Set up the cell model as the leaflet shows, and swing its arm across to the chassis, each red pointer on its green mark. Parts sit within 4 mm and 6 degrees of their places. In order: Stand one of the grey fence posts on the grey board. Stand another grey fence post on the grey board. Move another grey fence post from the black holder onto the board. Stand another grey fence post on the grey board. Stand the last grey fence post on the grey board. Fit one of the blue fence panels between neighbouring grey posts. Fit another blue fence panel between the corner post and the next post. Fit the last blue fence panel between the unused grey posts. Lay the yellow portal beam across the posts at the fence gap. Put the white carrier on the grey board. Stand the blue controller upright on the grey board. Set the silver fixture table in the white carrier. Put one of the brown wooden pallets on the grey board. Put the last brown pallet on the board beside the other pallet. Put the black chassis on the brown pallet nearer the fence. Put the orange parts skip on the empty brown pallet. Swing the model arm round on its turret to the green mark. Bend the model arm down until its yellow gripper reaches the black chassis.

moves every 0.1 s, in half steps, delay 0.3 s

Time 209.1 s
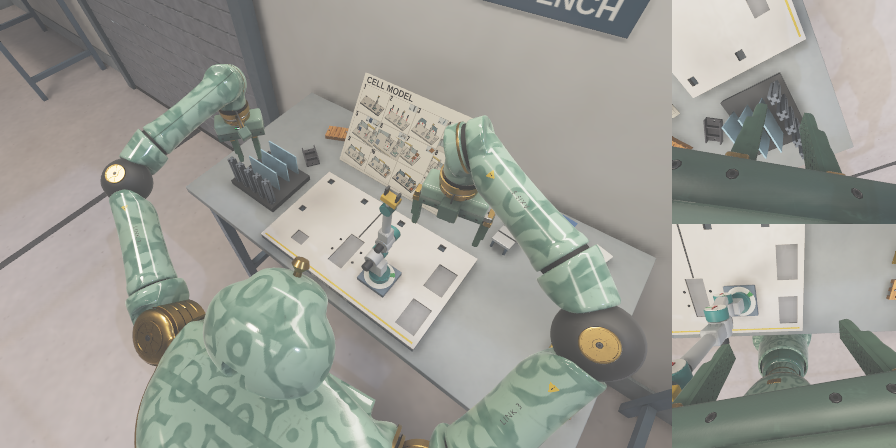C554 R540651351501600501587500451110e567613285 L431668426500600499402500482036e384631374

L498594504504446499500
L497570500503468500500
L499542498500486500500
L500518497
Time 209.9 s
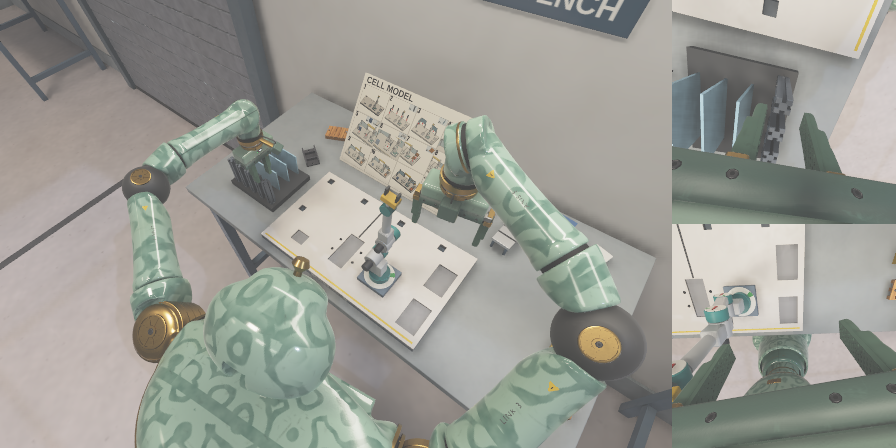C554 R540651351501600500587500451110e567613285 L431698436500600500435500424036e387642379

L503550500
L502570499500498500500
L502574499502498499500
L502556499502498499500
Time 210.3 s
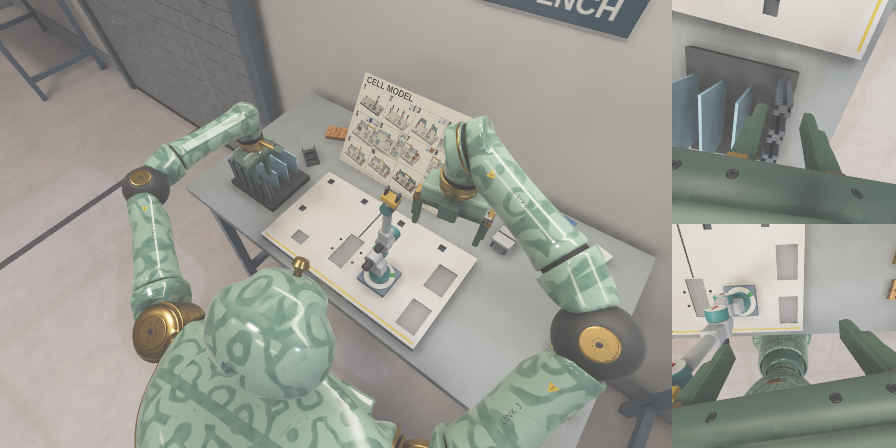C554 R540651351501600501587500451110e567613285 L431701436500600500435500424036e386643379

L499532498502500499477
L499514498
L500506500
hold
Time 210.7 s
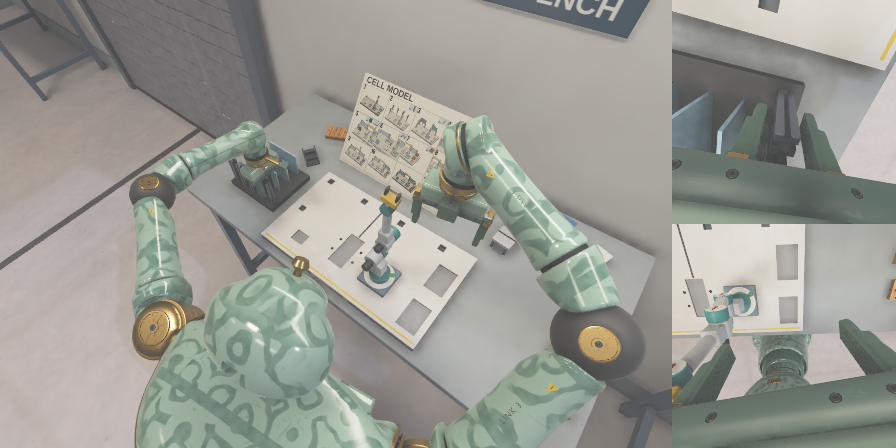C554 R540651351501600500587500451110e567613285 L431715436500600500436500423034e386649380

L500508500
hold
hold
L500484500
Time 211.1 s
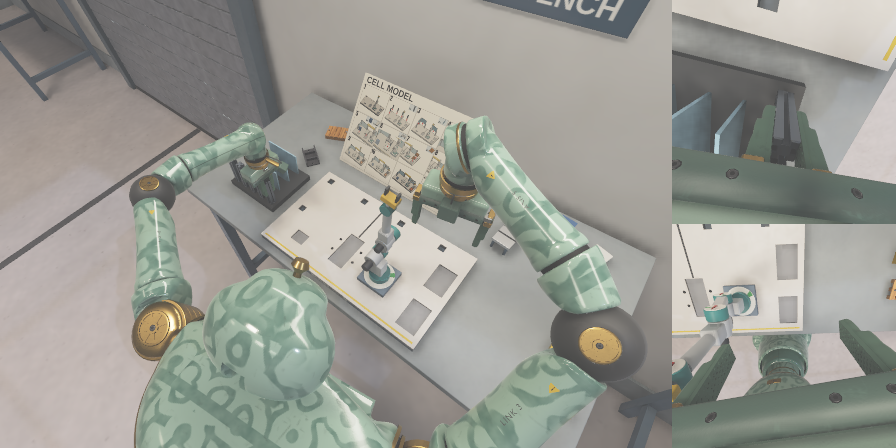C554 R540651351501600501587500451110e567613285 L431716436501600501436501423020e386650380

L506460498
L539440485
L578440473e543458507
L600460465498502501500e561466511
L604484465498502501500
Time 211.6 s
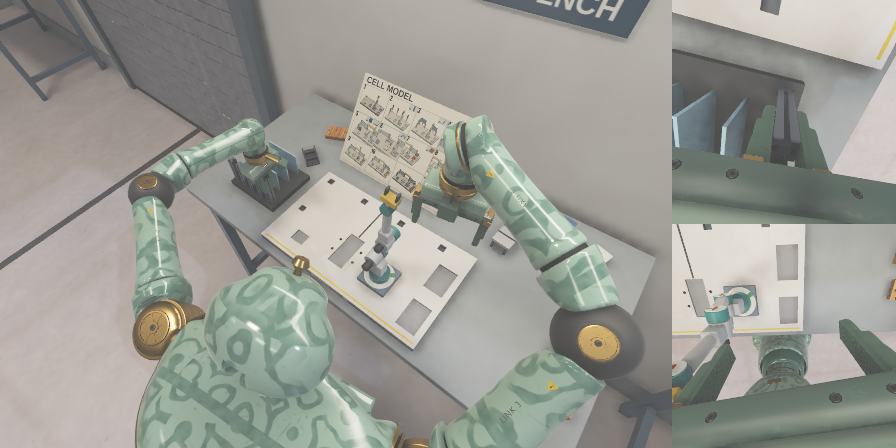C554 R540651351501600500587500451110e567613285 L433710436501600501436501423020e386648380

L573514474500502500500
L539530485
L514522495
hold
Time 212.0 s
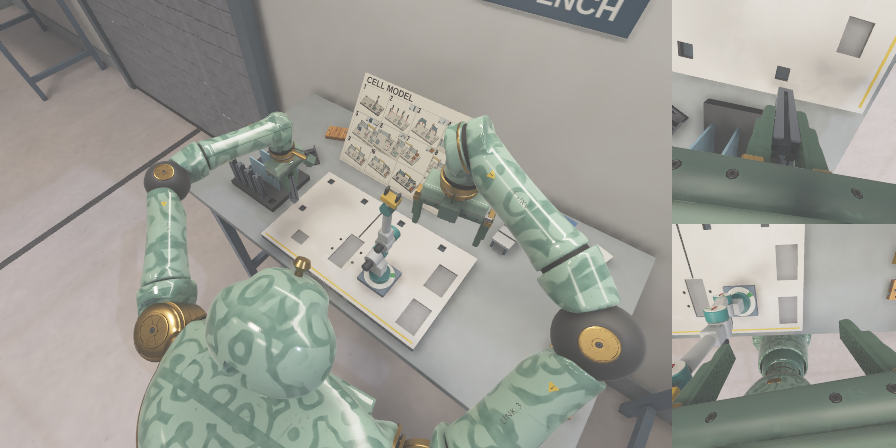C554 R540651351501600500587500451110e567613285 L454704429500600500435500424020e397642382

hold
L499498498
hold
hold
L499502498
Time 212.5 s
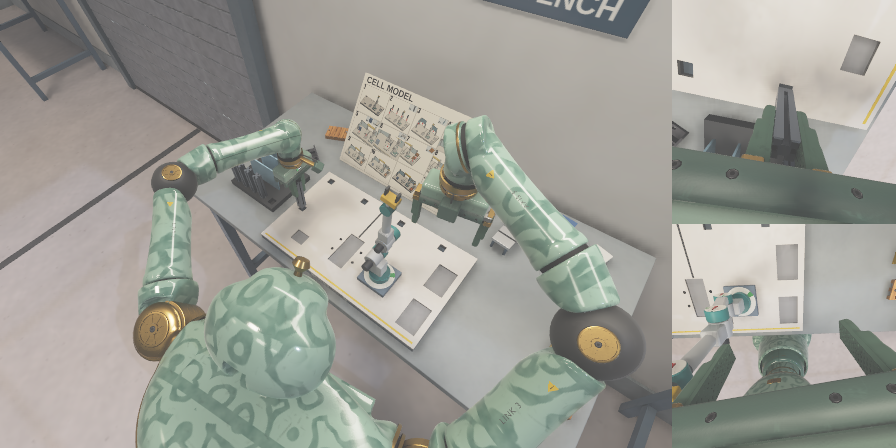C554 R540651351501600501587500451110e567613285 L457708428500600500435500424020e400643383

L499506498
L499508498
L499508498
L500510497
L500510497501500502500
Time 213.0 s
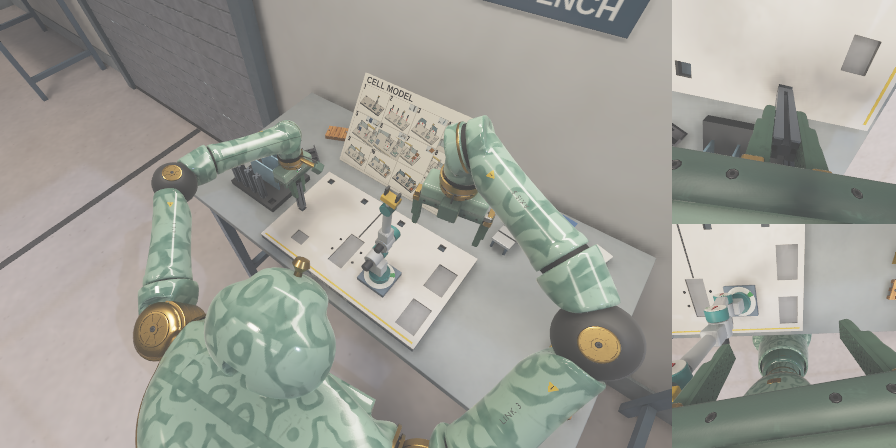C554 R540651351501600500587500451110e567613285 L457709428500600500435500424020e400644383

L499510498
L499510498
L499510498
L499510498
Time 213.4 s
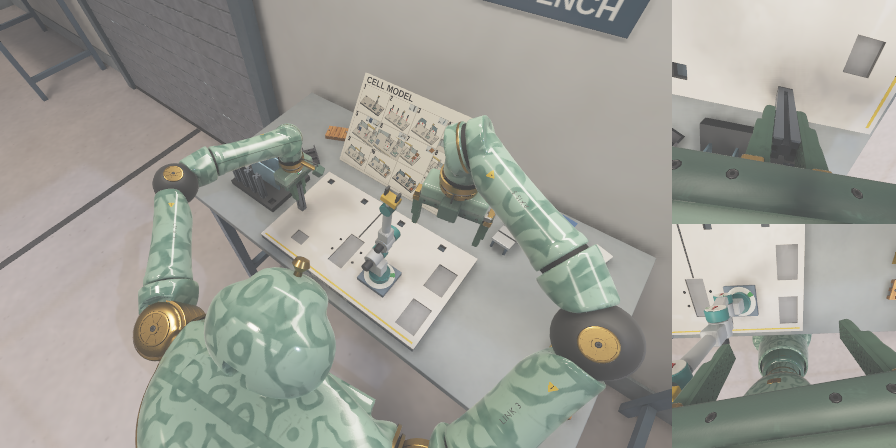C554 R540651351501600500587500451110e567613285 L457711427500600501435500424020e400645383

L499510498
L499510498
L499508498
hold
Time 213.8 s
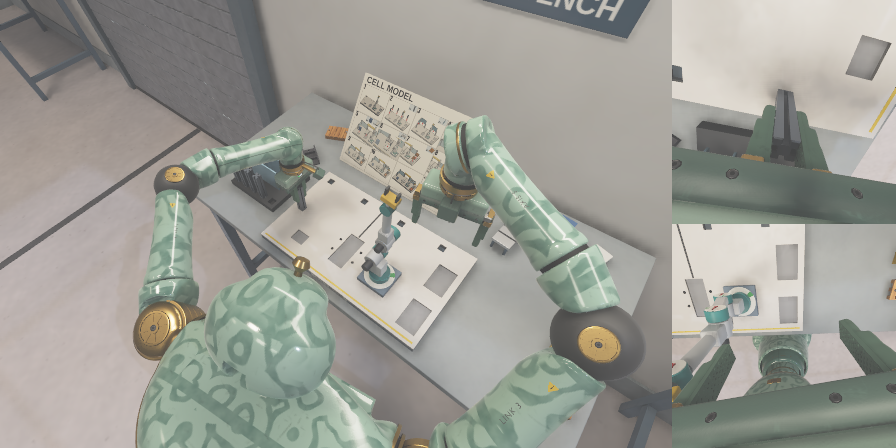C554 R540651351501600500587500451110e567613285 L457714427500600501435501424020e400646383

L498508501
R500500500
hold
L499508498500500500516
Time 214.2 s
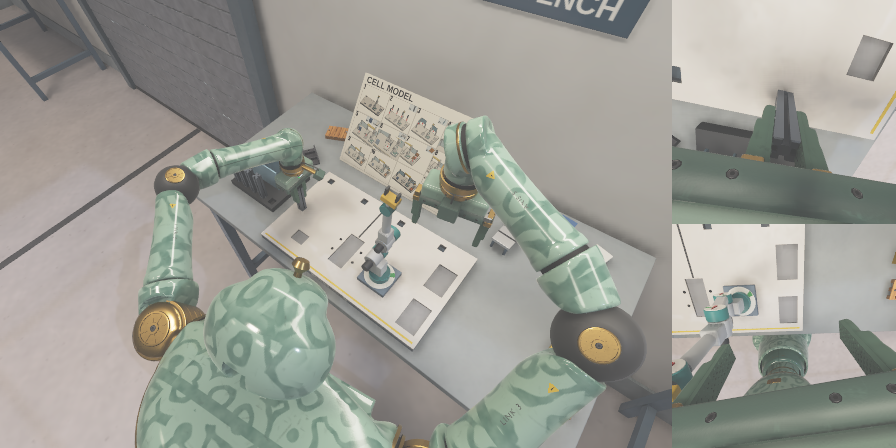C554 R540651351501600501587500451110e567613285 L457715427500600501435501424020e400647383

L499506498
L500502500
hold
hold
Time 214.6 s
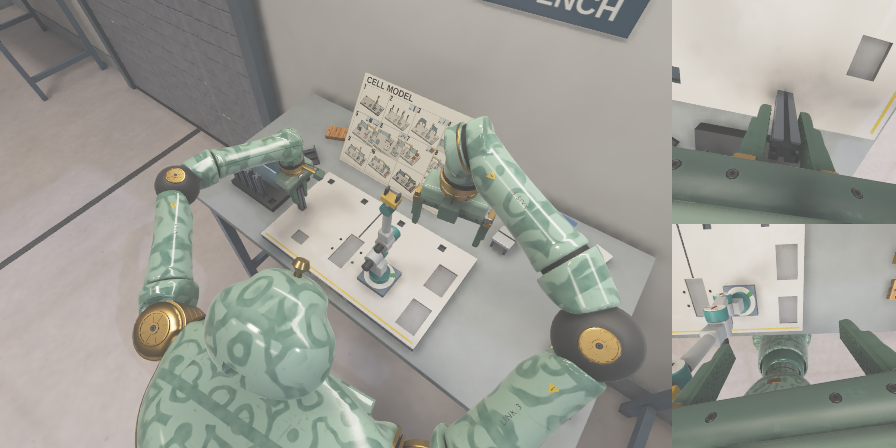C554 R540651351501600500587500451110e567613285 L457715427500600500435500424036e401647383

L499498498
hold
hold
hold
hold
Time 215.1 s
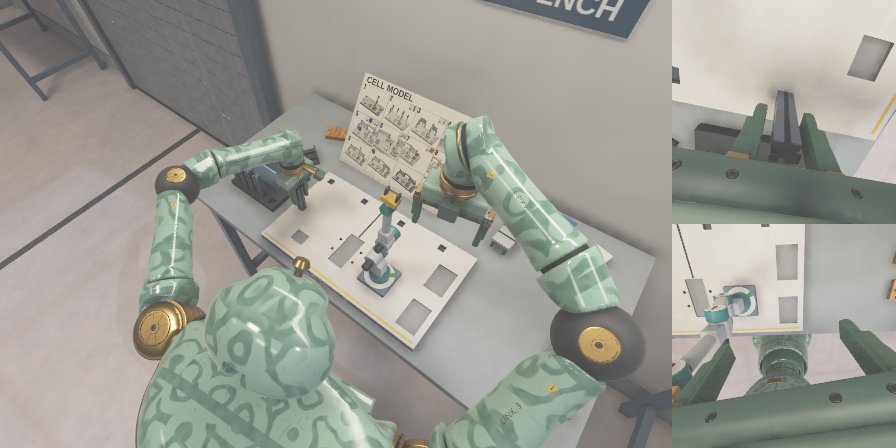C554 R540651351501600500587500451110e567613285 L457715427500600500435500424036e401647383

L500494500
L500470500
L499442498
L499428498
L494428502501500502500
L465434517509500511500
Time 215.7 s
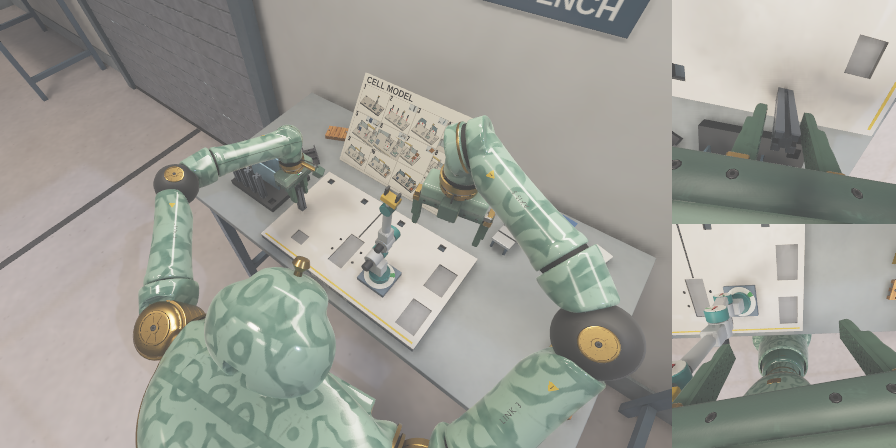C554 R540651351501600500587500451110e567613285 L457711428500600500435500424036e400646383

L432440533516500521500
L406458542518500524500
L396478548520500525500
L390492550520500525500e460496488
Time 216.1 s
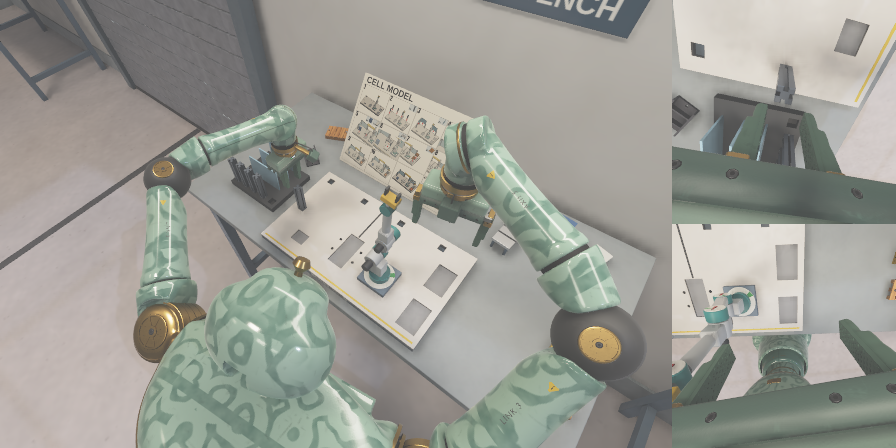C554 R540651351501600500587500451110e567613285 L453697429497600504435501424036e399639381

L397500547520500522500
L432518530515500516500
L471534512507500509500
L491526505
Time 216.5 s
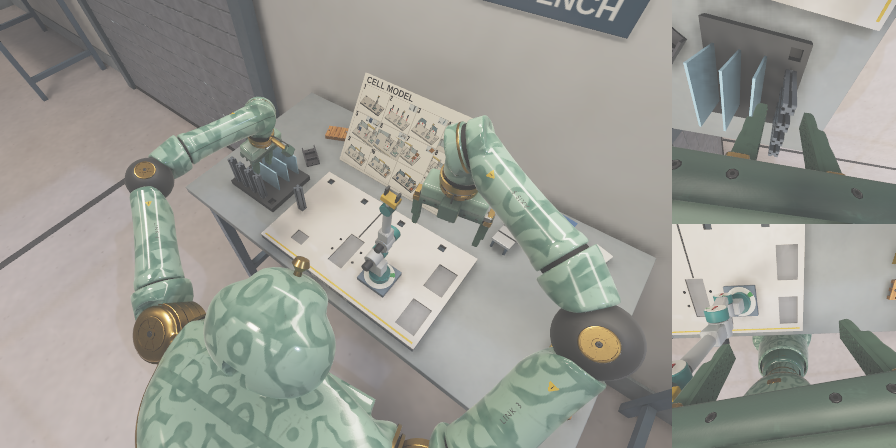C554 R540651351501600500587500451110e567613285 L431691439479596518435500424036e391636379

hold
hold
hold
L502500499
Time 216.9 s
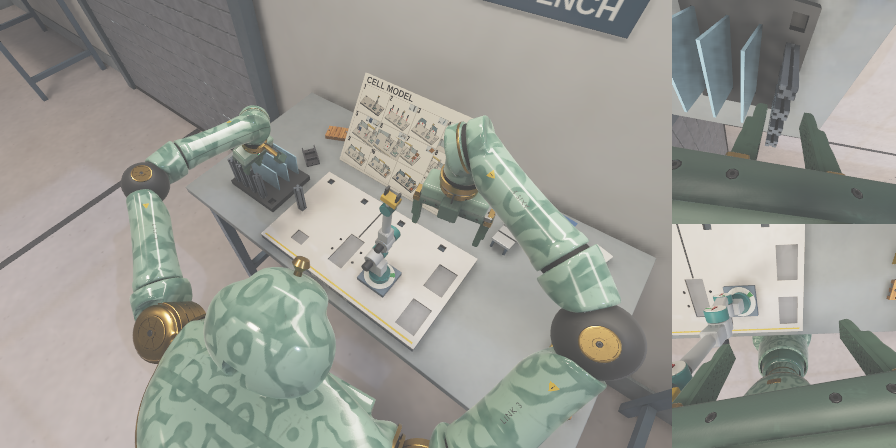C554 R540651351501600500587500451110e567613285 L422696444471593524435500424036e388639379

hold
hold
hold
hold
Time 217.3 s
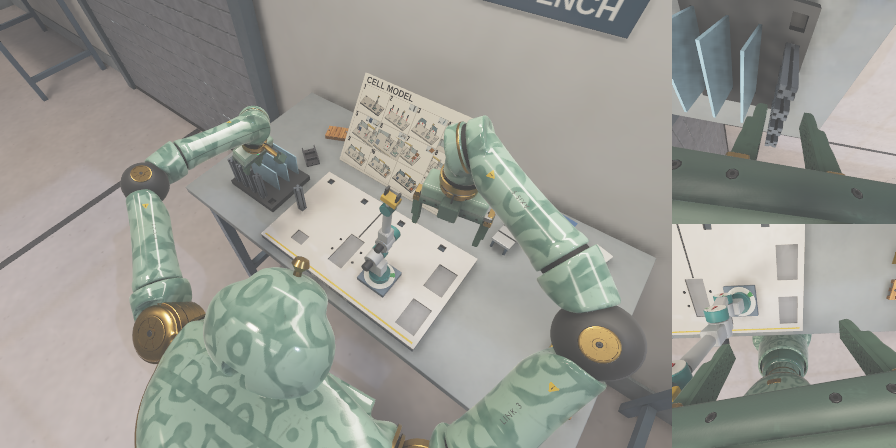C554 R540651351501600500587500451110e567613285 L422696444471593524435500424036e388639378

L502530499
L502562496500498500500
L500574497
L502568499502498499500
L500544497
L499522498502500499477
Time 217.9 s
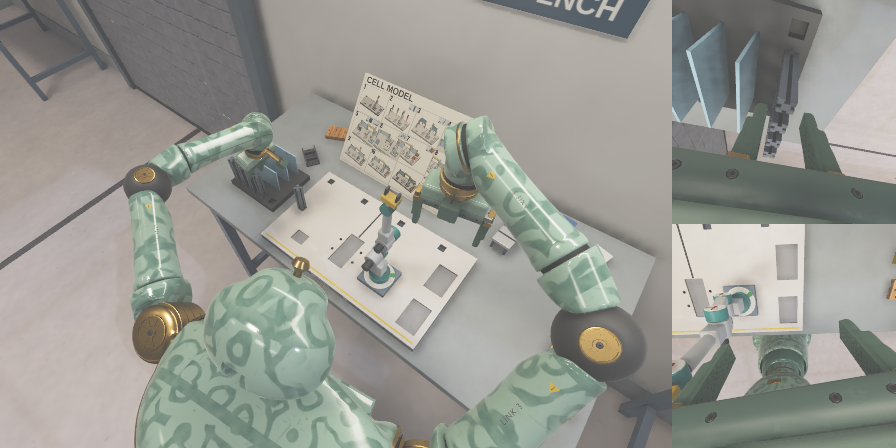C554 R540651351501600501587500451110e567613285 L423703443471593524436500423036e388642379

L499510498500500500500
hold
L500502500
hold
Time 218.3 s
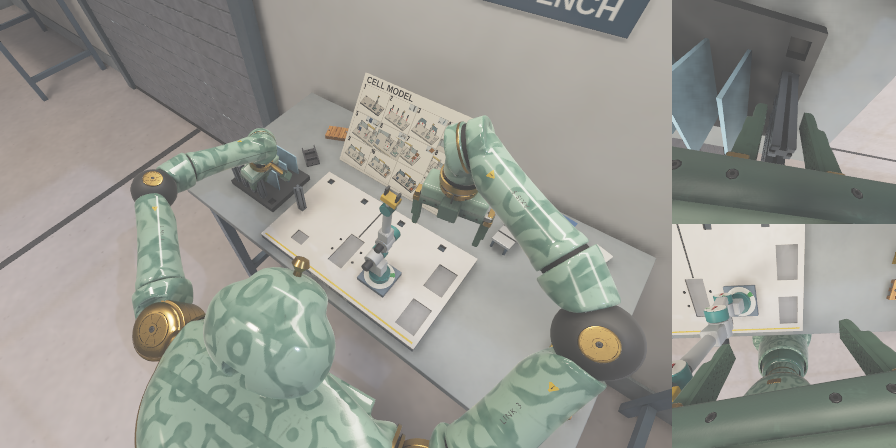C554 R540651351501600501587500451110e567613285 L423714443472593524436501423031e388646381

hold
L499502498500500500504
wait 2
R500500454 L502460496498510497500
R502500408 L507420489496524495500
R503496386 L518404458492542493500
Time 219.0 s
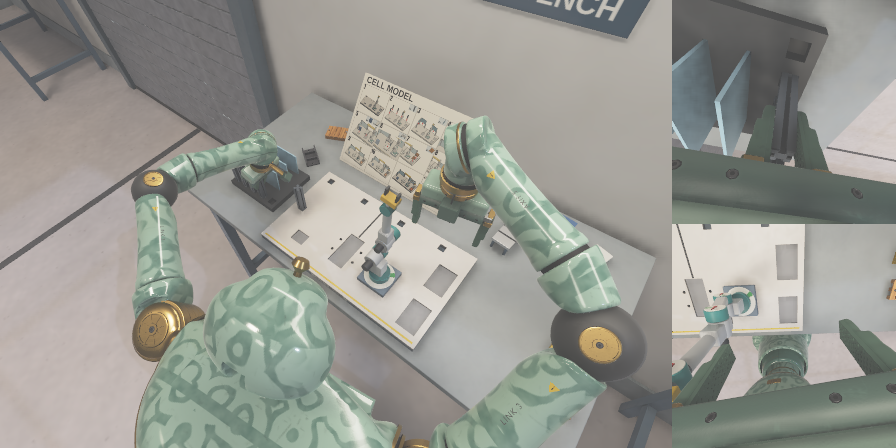C554 R540651351501600501587500451110e567613285 L423714443471593524436501423020e389646381

R503496386 L528418428489556493500
R502500392 L533452406487562493500
R503500396 L538482389485564494500
R503500409 L542494381485564497500e462498477
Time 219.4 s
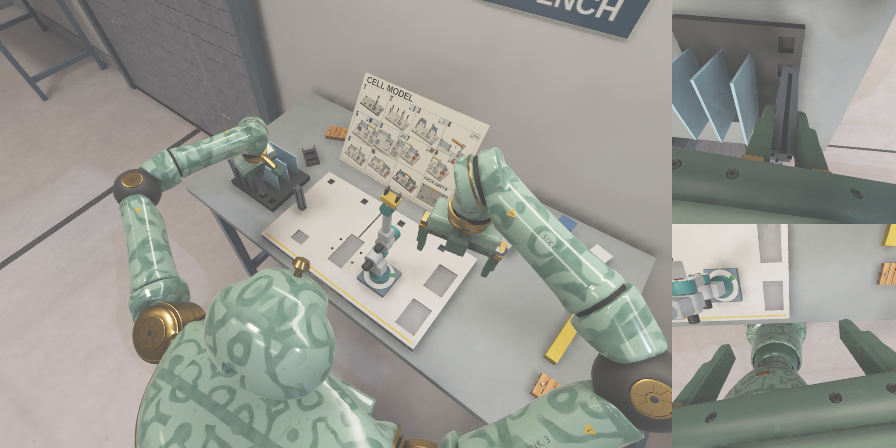C554 R541651332501600502587500451110e575613272 L426699437481595527420501441020e382642377

R502498428 L541498377483564498500
R501498459 L540500378482564499500
R499500486 L538502379483564501500
L538502377484564502500
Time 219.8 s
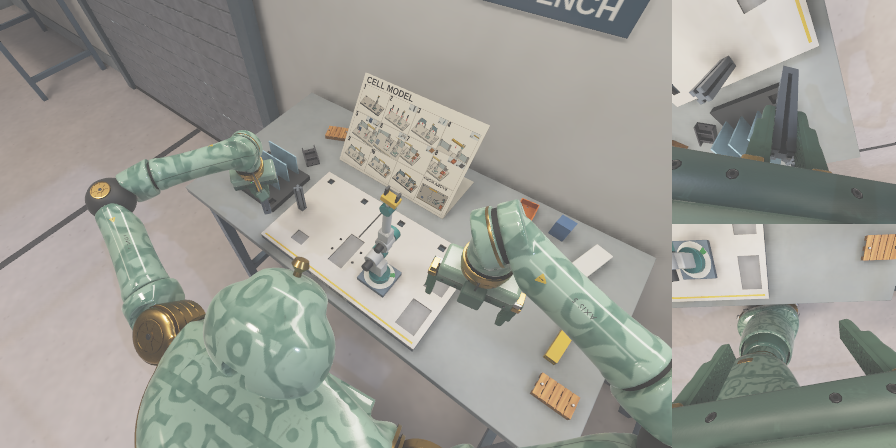C554 R542651311501600502587500451110e582617255 L434694413497597523401500486020e371641371

R499498498498500501500 L538500377484564505500
L538500377485564507500
L535506379485564507500
L527518401488556507500
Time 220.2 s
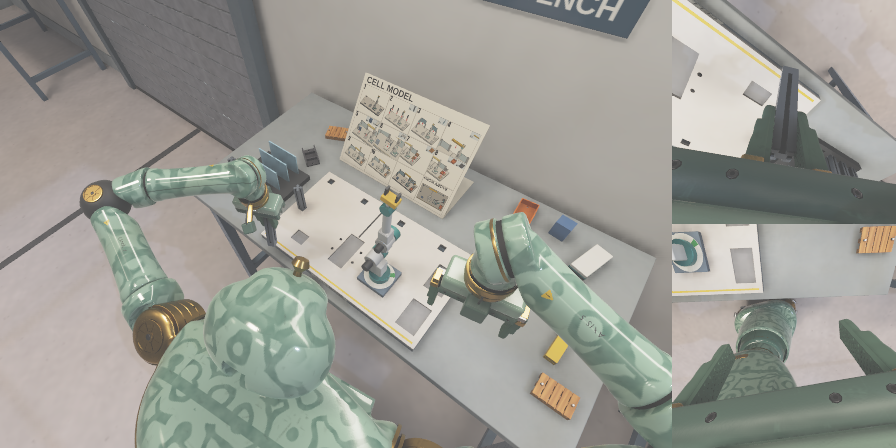C554 R542651308501600501587500451110e583618251 L443695386504599512406500534020e368641369

L519528427489544506500
R500500500 L511520459492524503500
L503506485
L499500496500502500500
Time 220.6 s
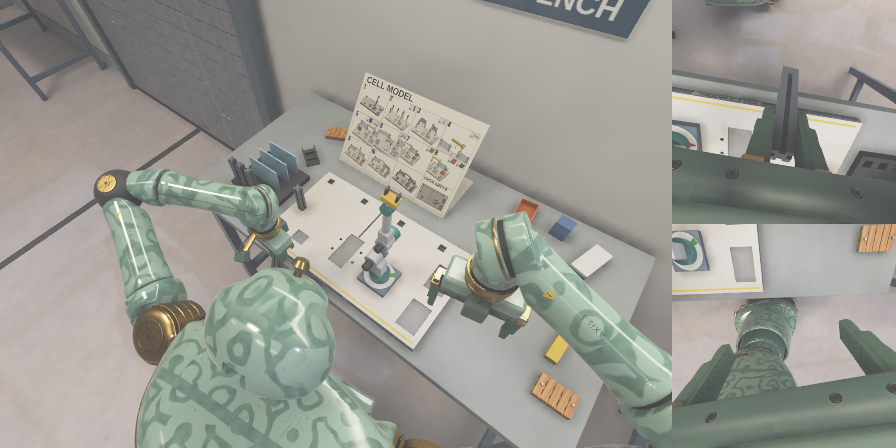C554 R542651308501600501587500451110e583618251 L449697363501600502430499571020e376637373

hold
hold
hold
B501500500
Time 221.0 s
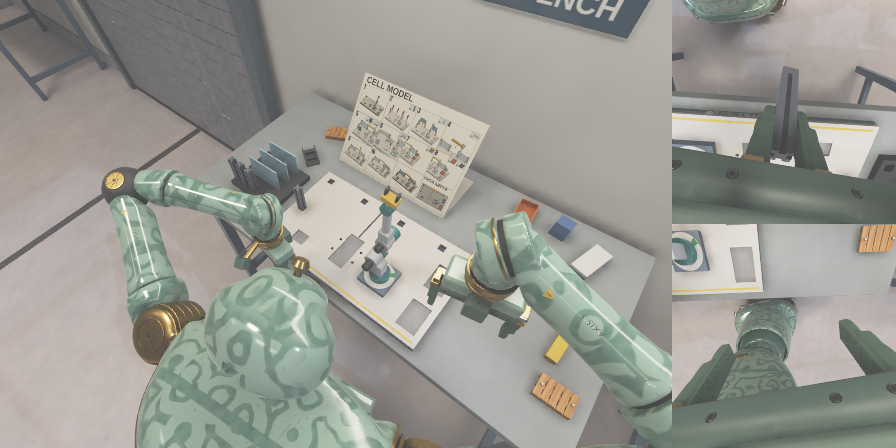C554 R542651308501600501587500451110e583618251 L450699360500600500435500576020e380638375

B504500501
B508501503
B512502504
B515502505
B518502506
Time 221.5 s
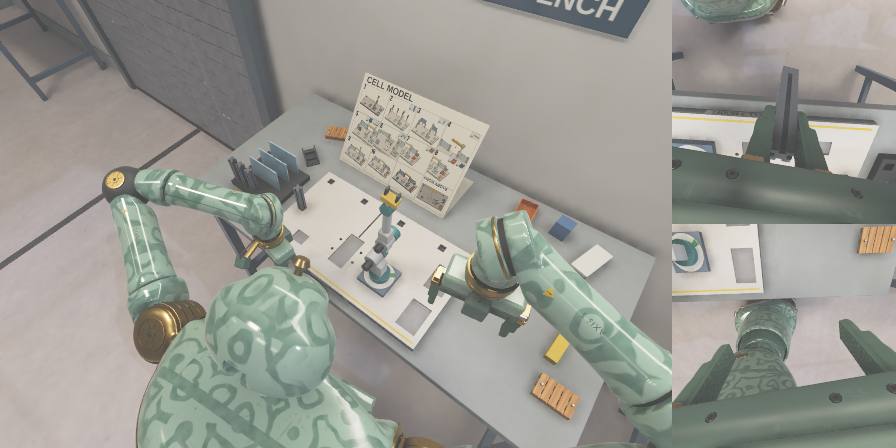C554 R543651309501600501587500451110e583618252 L450699361500600501435500576020e380638376

B521502506
B523503507
B524503508
B525503508
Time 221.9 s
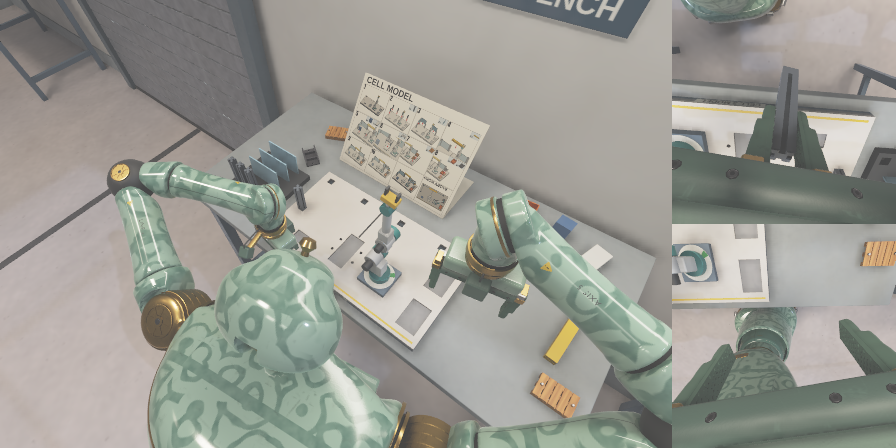C554 R545651317501600501588500453110e586618260 L451699367500600500434500575020e381638381

B525503508
B524503507
B522502507
B520502506
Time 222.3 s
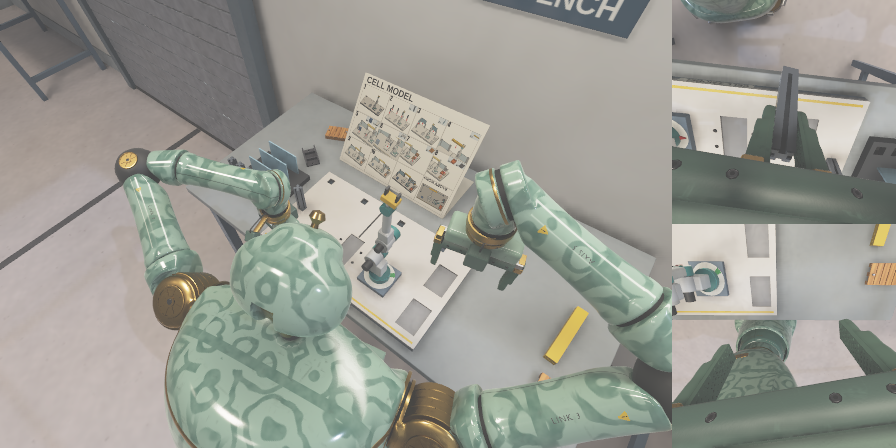C554 R547651330501600501589500455110e590618273 L453699377500600500432500573020e382638389

B518502505
B514502505
B510501504
B507501502
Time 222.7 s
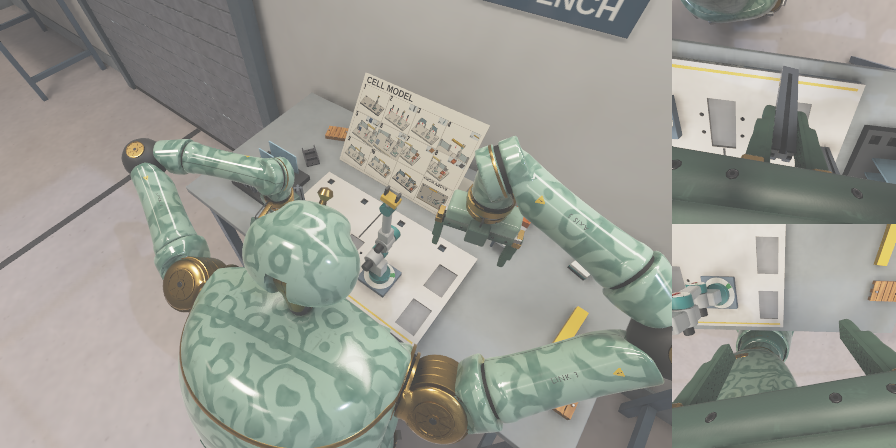C554 R549651341501600501590500456110e593618285 L454699386500600500431500572020e383638396

hold
hold
hold
hold
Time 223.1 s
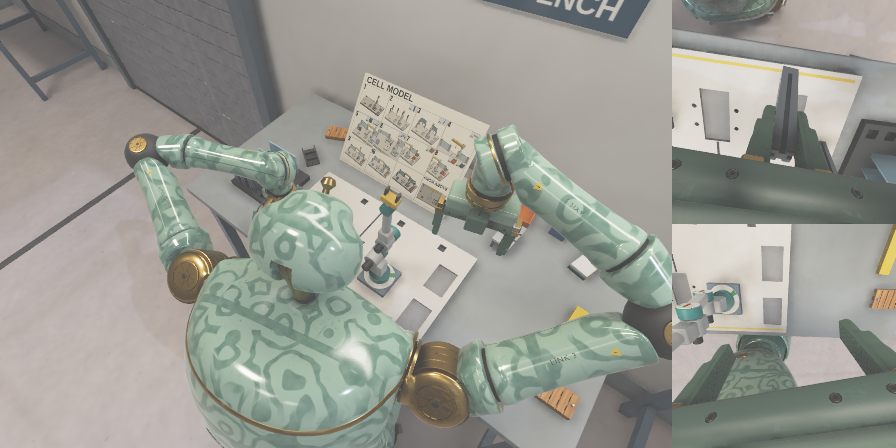C554 R550651345501600501590500457110e595618291 L455699390500600500430500571020e383638400

hold
L549488508496520495500
L599478517494540492500
L622484520494546489500
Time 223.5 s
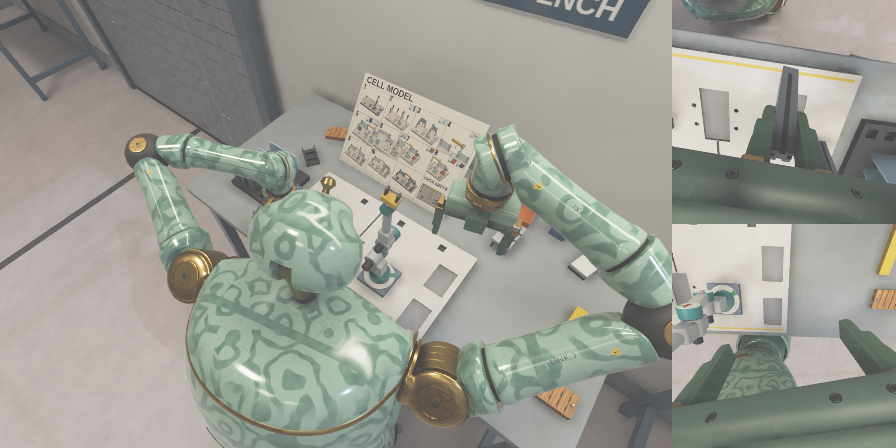C554 R550651345501600501590500457110e595618291 L454699390500600500430500571020e383638400

L624494520495546486500
L622498520496548485500
L622498520498546484500
L623498518498546484500
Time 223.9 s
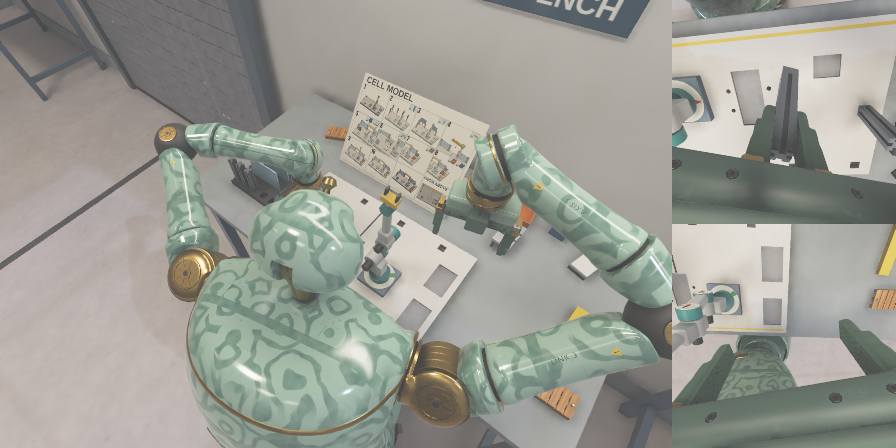C554 R550651345501600501590500457110e595618291 L475696394504600495453506588020e398637406

L622500514499546483500
L623500506499546483500
L622498494501544482500
L621498480502544480500
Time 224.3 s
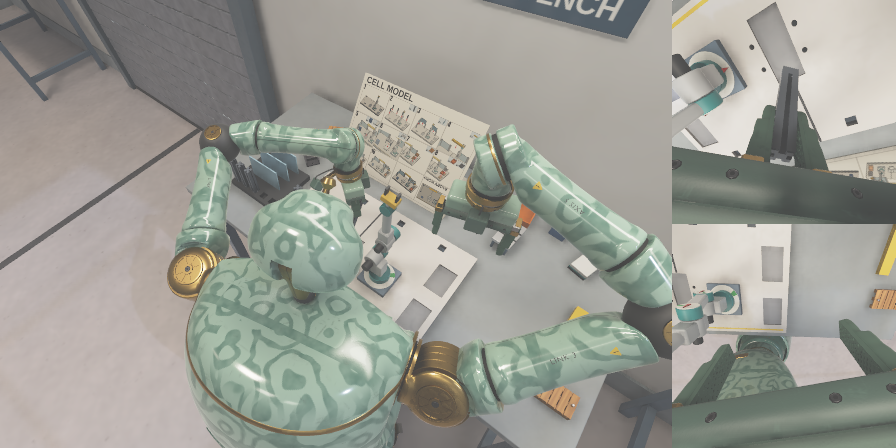C554 R550651345501600501590500457110e594618291 L502696398511599489488513598020e421642411

L619500468502544480500
L616500458502544480500
L614502452504544479500
L610518453504544479500
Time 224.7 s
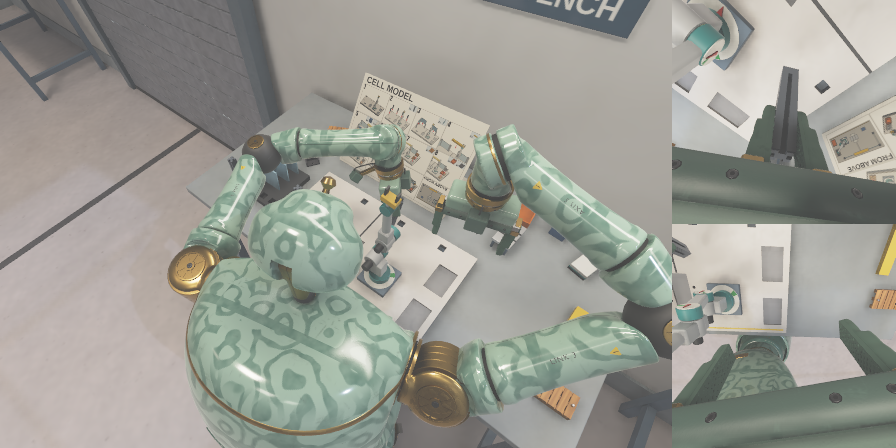C554 R550651345501600501590500457110e595618291 L529696396519597483524512596020e444650409

L598536457505542481500
L564548471505530484500
L526550488504516489500
L506532498502506493500
